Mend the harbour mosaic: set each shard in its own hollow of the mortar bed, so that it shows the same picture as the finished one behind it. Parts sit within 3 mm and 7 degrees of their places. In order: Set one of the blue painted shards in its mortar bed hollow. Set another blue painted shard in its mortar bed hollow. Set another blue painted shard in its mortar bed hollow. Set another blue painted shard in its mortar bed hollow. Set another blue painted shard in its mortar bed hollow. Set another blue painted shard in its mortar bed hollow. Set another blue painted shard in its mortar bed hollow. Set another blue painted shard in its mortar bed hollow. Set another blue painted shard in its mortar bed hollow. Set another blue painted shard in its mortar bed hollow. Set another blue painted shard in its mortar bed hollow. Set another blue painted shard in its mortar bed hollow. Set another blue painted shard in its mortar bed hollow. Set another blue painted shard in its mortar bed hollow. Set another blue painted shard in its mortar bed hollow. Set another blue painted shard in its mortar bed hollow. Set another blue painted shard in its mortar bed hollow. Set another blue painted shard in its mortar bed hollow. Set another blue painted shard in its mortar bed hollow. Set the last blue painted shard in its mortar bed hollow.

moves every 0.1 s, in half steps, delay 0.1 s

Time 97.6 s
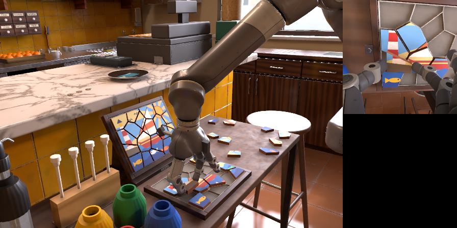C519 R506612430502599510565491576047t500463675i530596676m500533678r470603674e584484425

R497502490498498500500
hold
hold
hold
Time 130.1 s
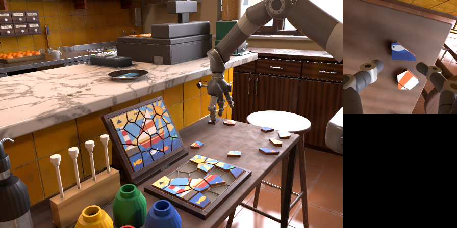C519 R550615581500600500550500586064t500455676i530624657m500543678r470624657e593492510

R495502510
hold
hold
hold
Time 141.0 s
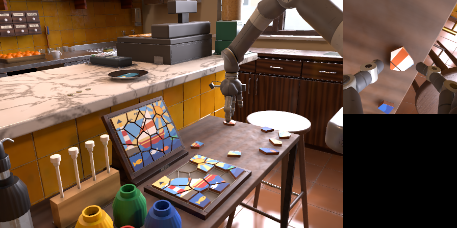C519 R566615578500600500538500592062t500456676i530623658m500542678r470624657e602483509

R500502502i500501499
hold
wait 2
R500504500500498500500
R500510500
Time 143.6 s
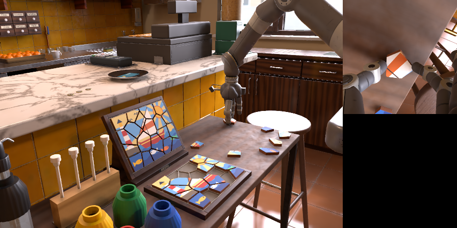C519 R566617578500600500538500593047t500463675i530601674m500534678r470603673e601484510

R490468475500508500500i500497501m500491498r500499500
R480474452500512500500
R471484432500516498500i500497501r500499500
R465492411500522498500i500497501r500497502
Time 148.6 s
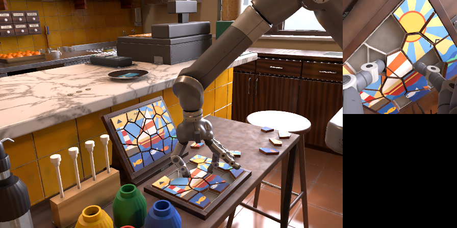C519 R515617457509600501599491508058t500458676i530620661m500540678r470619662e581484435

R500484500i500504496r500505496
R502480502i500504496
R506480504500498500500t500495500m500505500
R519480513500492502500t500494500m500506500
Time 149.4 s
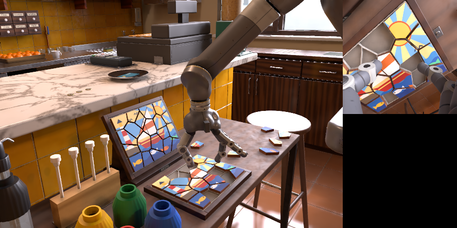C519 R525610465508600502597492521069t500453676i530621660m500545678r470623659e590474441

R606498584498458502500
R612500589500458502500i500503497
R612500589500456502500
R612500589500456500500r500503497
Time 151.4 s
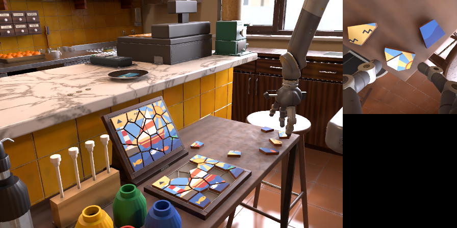C519 R616616537500600500510500599070t500452676i530625657m500545678r470622659e628460490

R500498500500500500500
hold
hold
R498506500
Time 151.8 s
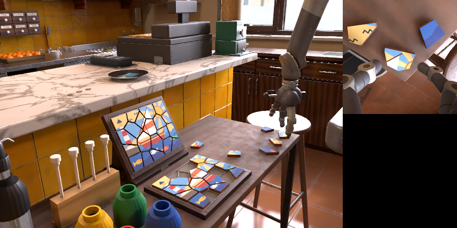C519 R616615536500600500510500600070t500452676i530625657m500545678r470622659e628460490

R498510500
R498514500
R498518498
R500518498
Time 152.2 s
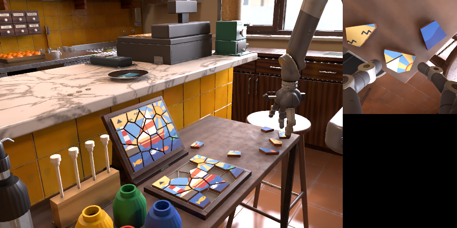C519 R616618536500600500510500600070t500452676i530625657m500545678r470622659e626462492

R500516500t500504500m500496500r500502498
R500512500t500502500i500499501
R500508500t500506500i500494506m500492500r500499501
R500504500t500501500i500500501m500499500r500503497
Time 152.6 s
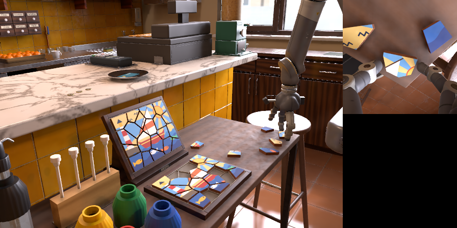C519 R616621536500600500510500600065t500454676i530625657m500543678r470621660e625463494

Rt500504500i500499501m500495500r500502498
Rt500507499i500496503m500490499r500498502
Ri500491507r500494505
Rt500508499i500491507m500491499r500492506
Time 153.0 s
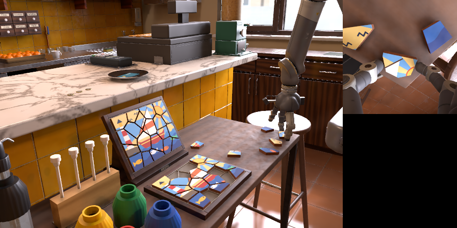C519 R616621536500600500510500600059t500456676i530621661m500539677r470620661e625463495

Rt500508499i500495504m500492499r500492506
Ri500498501r500493505
Ri500499500r500493504
hold
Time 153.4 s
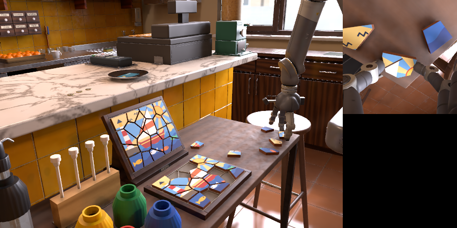C519 R615621536500600500510500600055t500458675i530609669m500537677r470611668e625463495

R500502500i500495503m500491499r500495503
R500492500i500493504r500493504
R500478500
R500468498
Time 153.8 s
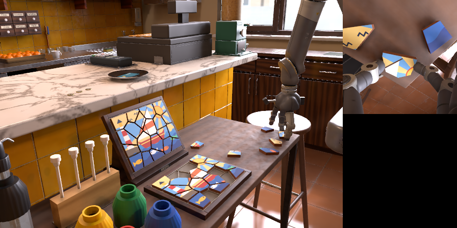C519 R615621536500600500510500600055t500459675i530605672m500537678r470604672e625463494

R494464498i500496502r500497501
R479466492500502500500
R459470487500504500500i500496502r500498501
R433480479502506500500r500496501
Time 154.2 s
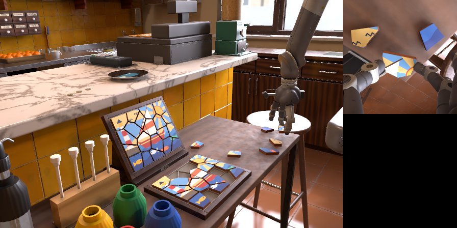C519 R613613536500600500510500599054t500459675i530600674m500537678r470598675e628459487

R412488469502508498500
R391494456502512498500
R378498443504514500500
R375500434504514500500
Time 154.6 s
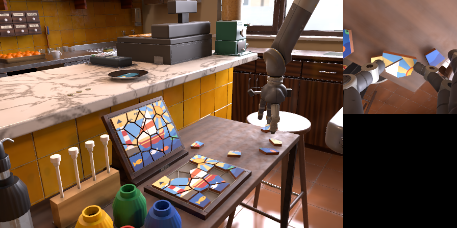C519 R595610529501600502517498598054t500459675i530597676m500537678r470594676e622459480

R379500429502512500500
R380500421502514500500
R382500417504514500500
R386500413504514500500
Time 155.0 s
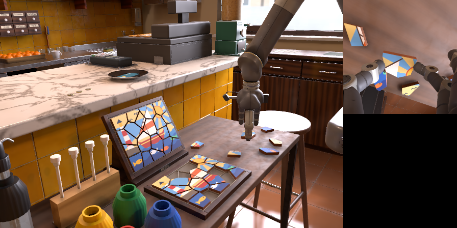C519 R568610514502600504528495596054t500459675i530597676m500537678r470594676e610462471

R388500411504514500500
R390500411504512500500
R388500411504512500500
R390502411502514500500
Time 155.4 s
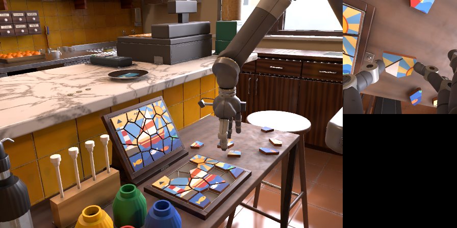C519 R539610492504600508538491592054t500459675i530597676m500537678r470594676e595469456

R392504416502514500500
R401506426502512500500e451544464
R416506440502508500500
R439506457500506502500
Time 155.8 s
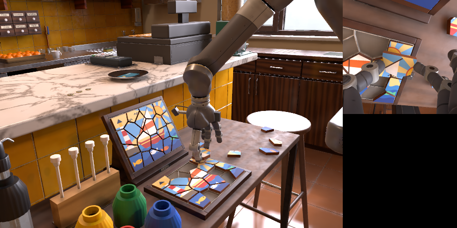C519 R519611476506599510546488588054t500459675i530597676m500537678r470594676e586477448

R456506471500504502500
R477504484
R490502495500502502500
hold
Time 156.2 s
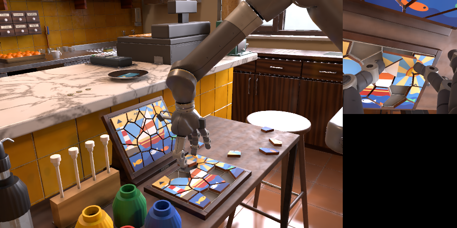C519 R508613469506599510550488586054t500459675i530597676m500537678r470594676e580483444

hold
hold
R502502500500498500500
R502504500
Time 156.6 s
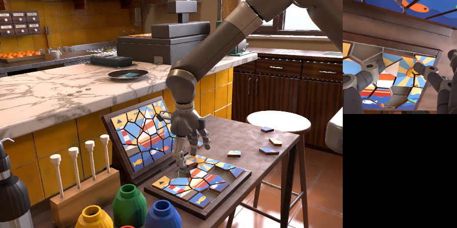C519 R508613469506599510550488586054t500459675i530597676m500537678r470594676e580483445

R500508500
R500512500
R500512500
R500510500
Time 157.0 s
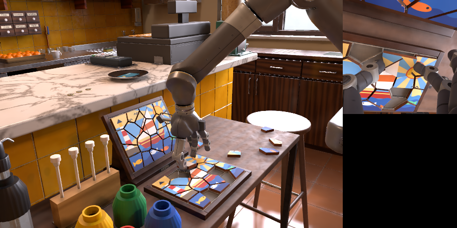C519 R508614469506599510550488586054t500459675i530597676m500537678r470594676e579484444

R500506500
Rt500505500i500499500m500493499
R502500500t500502500m500498500
Rt500499500i500501500m500501500
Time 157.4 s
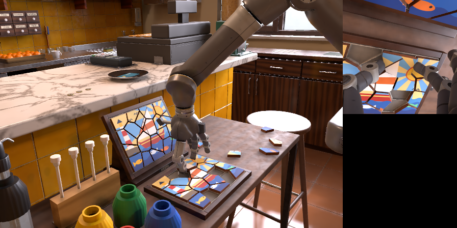C519 R508616469506599510550488586055t500459675i530597676m500537678r470594676e579485444

R500500500t500498500i500501500m500502500
Rt500496500m500503500
Rt500497500m500503500
Ri500505497m500504500r500506498
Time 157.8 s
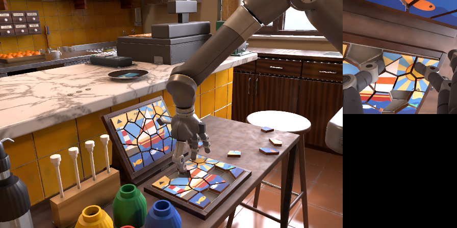C519 R508616469506599510550488586058t500457676i530598676m500539678r470594676e579484444

Ri500515491r500515492
Ri500516490r500517491
Rt500499500i500516489r500516490
Ri500514490m500501500r500514490
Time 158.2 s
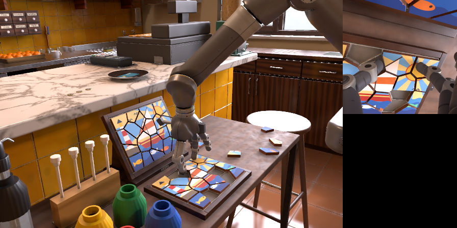C519 R508616469506599510550488586064t500455676i530609669m500542678r470607670e579485444

Ri500511492r500512491
Rr500509493
Ri500502498
R500494500i500502498r500502498
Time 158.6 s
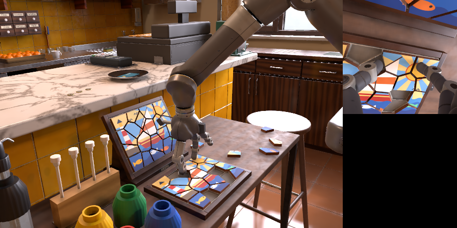C519 R508616469506599510550488586065t500455676i530623658m500543678r470622659e579484444

R500486500
R502482500
R508482505500498500500t500504500m500496500
R523482514498494500500t500511500i500502498m500489500
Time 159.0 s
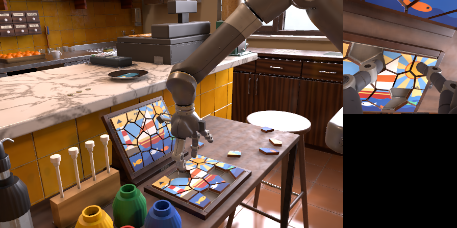C519 R508614469506599510550488586065t500455676i530622659m500543678r470624657e580483444

R542484525496488502500t500503500i500501499m500495500r500499501
R567488541496482502500t500502500i500502498r500501500
R588494555494478502500t500505500m500496500
R603500564492474503500t500505500
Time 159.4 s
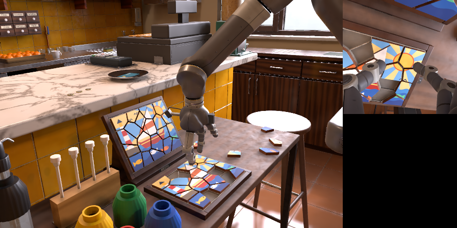C519 R517611474504600509542490590053t500460676i530621660m500537678r470625657e586476449

R609504566492472501500
R605510564494472502500m500497500
R594516557494474502500t500505499i500500499m500492498r500498502
R575516546494480500500t500501500i500503497m500498500r500501499
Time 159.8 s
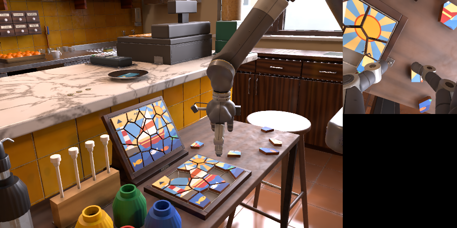C519 R543612490500600503519497598044t500465676i530621660m500532678r470624658e601465464

R552516534496486498500t500501500i500505496m500501500
R529512518498494498500i500503497m500504501
R512508507i500505496r500502498
R504504502500500500500
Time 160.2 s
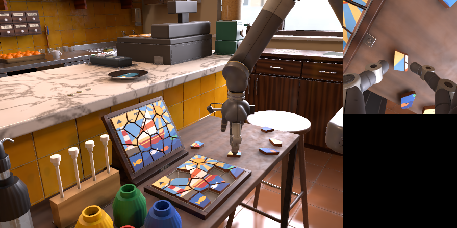C519 R553615496500600500511500599041t500466676i530622659m500530678r470623659e603465468

R500502500
Rr500503497
hold
hold
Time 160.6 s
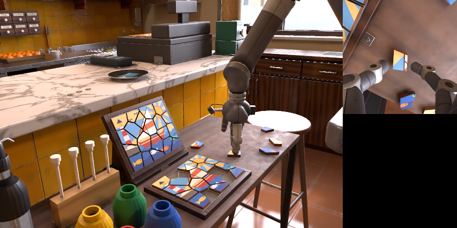C519 R553616496500600500511500599042t500466676i530625657m500532678r470623659e603465469

R500504500
R502510500
R502516502
R502518502
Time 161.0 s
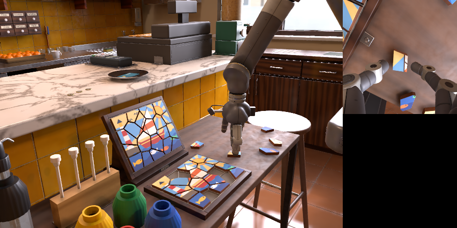C519 R553618496500600500511500599042t500466676i530625657m500532678r470623659e601466469

R500518500
R500516500t500503500m500496500r500502498
R500512500t500502500i500499501
R500508500t500505499i500495504m500492498r500499501
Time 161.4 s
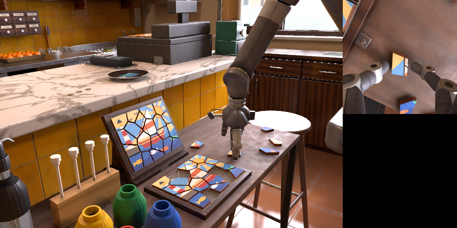C519 R553621496500600500511500599039t500467676i530625657m500530678r470622659e599467470

R500504500t500501500i500499500m500499500r500503497
Rt500503500i500499501m500496499r500502498
Rt500506499i500495504m500493498r500498501
Rt500507498i500492506m500490497r500494505
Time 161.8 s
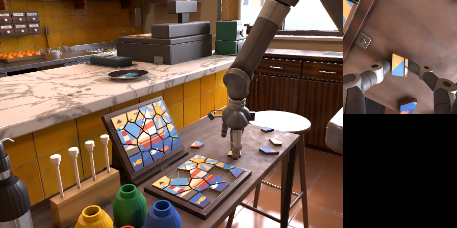C519 R553621496500600500511500599031t500470675i530622659m500524677r470620662e599468471

Rt500507499i500492506m500491498r500493506
Rt500507499i500492506r500494504
Ri500492505r500495503
Ri500492505m500493498r500495503
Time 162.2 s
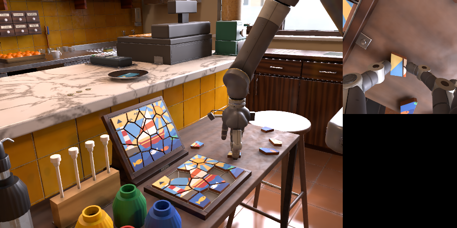C519 R553621496500600500511500599027t500471675i530611667m500522676r470610669e599468471

Rt500507499i500492505r500493504
Ri500492505m500492498r500492505
Ri500492505r500493504
Rt500508498i500492504r500495503
